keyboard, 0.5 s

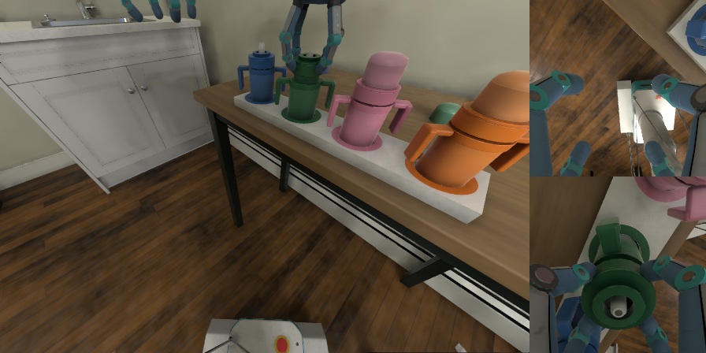R 81 80 376, 0 100 0, -91 0 -42, 53, tips 0 -32 123, 33 0 123, 0 34 123, -33 0 123. L -173 15 421, 0 100 0, 78 0 63, 77, tips 0 46 122, 45 0 123, 0 -45 123, -45 0 123. Base. Camera 1001, 0 71 71, 100 0 0

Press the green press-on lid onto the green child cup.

R> d1 f20 x15
